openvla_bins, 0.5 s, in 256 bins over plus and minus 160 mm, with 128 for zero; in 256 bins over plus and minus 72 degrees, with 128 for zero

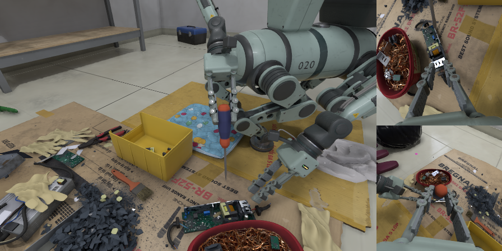R 85 -24 468, 2 95 -30, -100 4 8, 28. L 187 178 532, -58 74 33, 0 -41 91, 23. Camera 530, -3 -83 -55

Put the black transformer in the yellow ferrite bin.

95 80 147 131 97 144 0 118 121 125 115 162 124 90
